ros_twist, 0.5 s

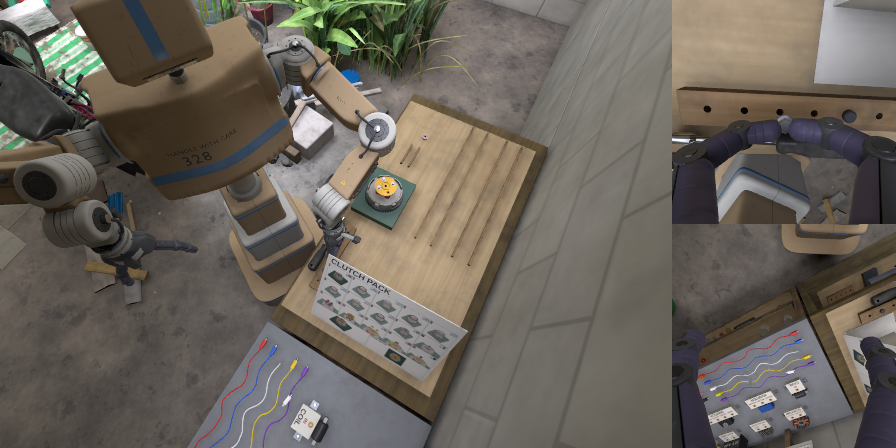R 340 -229 1274, 0 0 -100, 0 100 0, 126, tips 0 -74 146, 0 74 147. L 395 178 923, 13 1 -99, 59 -81 7, 5, tips 0 12 129, 0 -10 129. Base. Camera 715 34 1961, -35 16 -92, 49 87 -4

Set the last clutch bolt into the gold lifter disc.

right_twist: {linear: {x: 0.000, y: 0.000, z: 0.000}, angular: {x: 0.00, y: 0.00, z: 0.00}}
right_gripper: {position: 0.126}
right_thumb: {thumb_x: 0.000, thumb_y: 0.000, thumb_z: 0.000}
right_index: {index_x: 0.000, index_y: 0.000, index_z: 0.000}
left_twist: {linear: {x: -0.029, y: 0.093, z: 0.028}, angular: {x: 0.02, y: -0.06, z: 1.85}}
left_gripper: {position: 0.000}
left_thumb: {thumb_x: 0.000, thumb_y: 0.000, thumb_z: 0.000}
left_index: {index_x: 0.000, index_y: 0.000, index_z: 0.000}
cmd_vel: {linear: {x: 0.000, y: 0.000}, angular: {z: 0.000}}
